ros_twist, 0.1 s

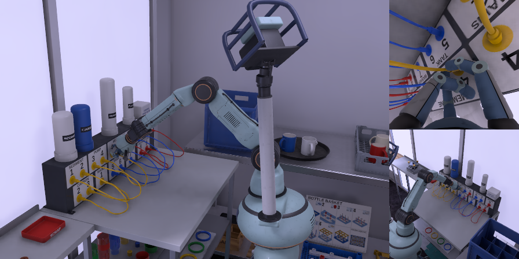R 701 31 145, 70 -20 -68, 71 19 68, 26, tips 0 28 101, 10 -15 133, -9 -14 133. Base. Camera -283 1545 889, 33 -88 -33, -93 -36 2

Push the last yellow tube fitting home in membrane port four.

twist: {linear: {x: 0.000, y: 0.000, z: 0.000}, angular: {x: 0.00, y: 0.00, z: 0.00}}
gripper: {position: 0.011}
thumb: {thumb_x: 0.000, thumb_y: 0.000, thumb_z: 0.000}
index: {index_x: 0.000, index_y: 0.000, index_z: 0.000}
middle: {middle_x: 0.000, middle_y: 0.000, middle_z: 0.000}
cmd_vel: {linear: {x: 0.000, y: 0.000}, angular: {z: 0.00}}
